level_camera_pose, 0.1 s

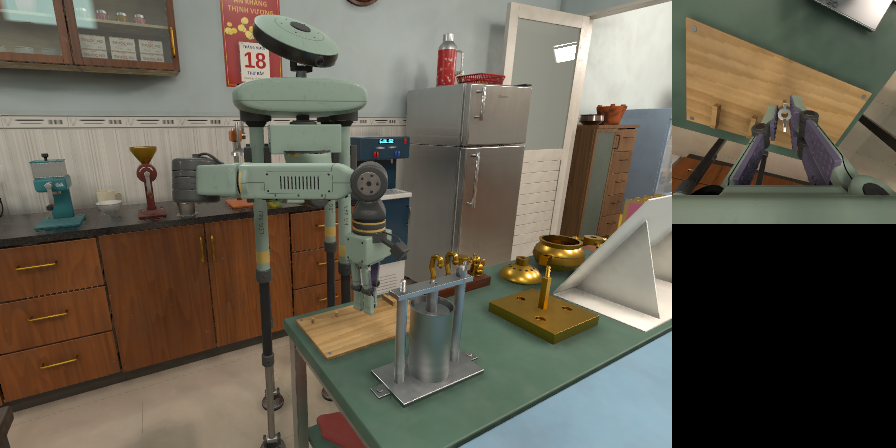R 62 344 674, 0 100 0, -67 0 -74, 14. Base. Camera 397, 0 26 97, 100 1 0
R516586418500600500433500426014 B500500500

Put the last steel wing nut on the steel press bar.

R516573417500600500460500408008
